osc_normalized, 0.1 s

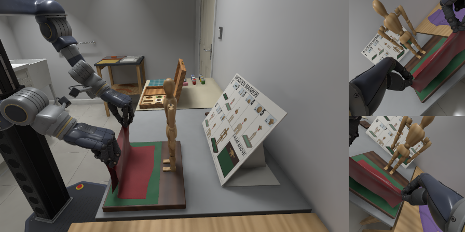R 542 -247 145, 15 3 -99, 93 33 16, 0, tips 15 40 125, 25 49 126, 5 50 125, -10 43 56, -22 42 51. L 492 -37 146, 14 4 -99, -99 1 -14, 0, tips 15 -37 126, 25 -48 125, 8 -49 126, -10 -43 56, -22 -42 51. Base. Camera 811 -606 491, -20 87 -46, 98 21 -3

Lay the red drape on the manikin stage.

[-0.021, -0.007, -0.031, -0.008, 0.009, -0.002, 1.00, 0.000, 0.000, 0.000, 0.000, 0.000, 0.000, 0.000, 0.000, 0.000, 0.000, 0.000, 0.000, 0.000, 0.000, 0.000, -0.028, -0.010, -0.025, 0.000, 0.000, 0.000, 1.00, 0.000, 0.000, 0.000, 0.000, 0.000, 0.000, 0.000, 0.000, 0.000, 0.000, 0.000, 0.000, 0.000, 0.000, 0.000, 0.000, 0.000, 0.000]
